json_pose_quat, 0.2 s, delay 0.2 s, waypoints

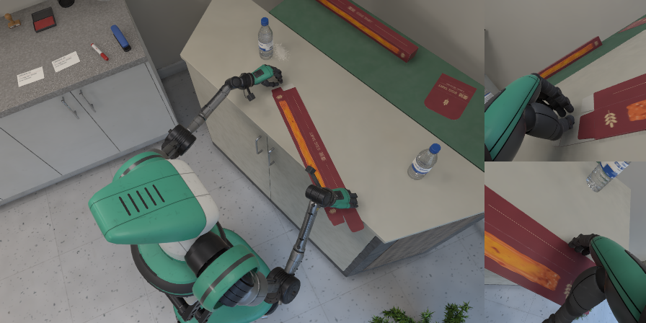R 499 -211 14, -8 3 -100, 91 -41 -8, 96, tips 15 -22 118, 21 115 119, 4 116 120, -13 117 116, -28 113 96. L 735 327 16, 52 -25 -82, -82 12 -55, 3, tips 15 -39 123, 21 -57 126, 4 -58 126, -12 -58 122, -28 -60 109. Base. Camera 21 -415 1413, 22 37 -90, 74 -67 -9
{"right": {"position": [0.499, -0.211, 0.014], "rotation": [0.035, -0.840, -0.540, 0.023], "gripper": 0.096, "thumb": [0.015, -0.022, 0.118], "index": [0.021, 0.115, 0.119], "middle": [0.004, 0.116, 0.120], "ring": [-0.013, 0.117, 0.116], "little": [-0.028, 0.113, 0.096]}, "left": {"position": [0.735, 0.327, 0.016], "rotation": [0.126, -0.605, 0.737, -0.272], "gripper": 0.003, "thumb": [0.015, -0.039, 0.123], "index": [0.021, -0.057, 0.126], "middle": [0.004, -0.058, 0.126], "ring": [-0.012, -0.058, 0.122], "little": [-0.028, -0.060, 0.109]}, "base": [0.000, 0.000, 0.000]}

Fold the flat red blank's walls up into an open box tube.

{"right": {"position": [0.443, -0.182, 0.013], "rotation": [0.043, -0.869, -0.493, 0.029], "thumb": [0.016, -0.022, 0.118], "index": [0.021, 0.115, 0.118], "middle": [0.004, 0.114, 0.120], "ring": [-0.013, 0.117, 0.115], "little": [-0.028, 0.115, 0.094]}, "left": {"position": [0.735, 0.327, 0.012], "rotation": [0.125, -0.606, 0.738, -0.270], "gripper": 0.015, "thumb": [0.013, -0.027, 0.126], "ring": [-0.013, -0.058, 0.122]}}
